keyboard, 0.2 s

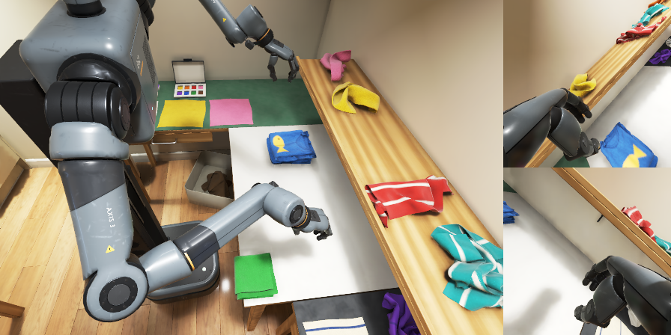R 197 668 320, 0 100 0, 97 0 22, 39, tips 17 19 124, 26 75 125, 6 75 125, -15 75 121. L 141 482 845, 15 99 -3, -98 15 14, 40, tips 17 -19 123, 26 -75 124, 6 -75 124, -15 -75 121. Base. Camera 1721, 4 77 64, 100 -5 0

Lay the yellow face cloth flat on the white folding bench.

B 7 0 0.2
